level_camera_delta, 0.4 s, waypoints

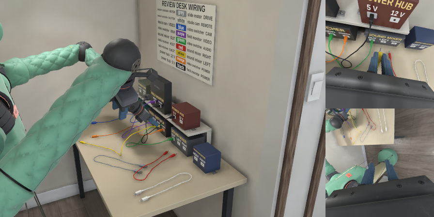R -128 344 811, -15 85 50, 51 50 -70, 30. L -47 714 1495, 65 72 25, 36 0 -93, 11. Base. Camera 890, -1 39 92, 100 1 0

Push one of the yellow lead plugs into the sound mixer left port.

R501500500 L566590498500499500491
